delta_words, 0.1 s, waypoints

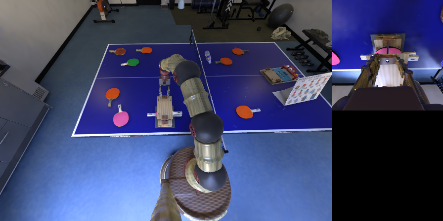R -13 814 617, -2 96 -29, 100 3 3, 49. Base. Head -3 60. Camera 1038, 0 87 49, 100 0 0

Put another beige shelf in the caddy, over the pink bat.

R left 2 down 8 tipaway 0 close 9 B500500500 E499501
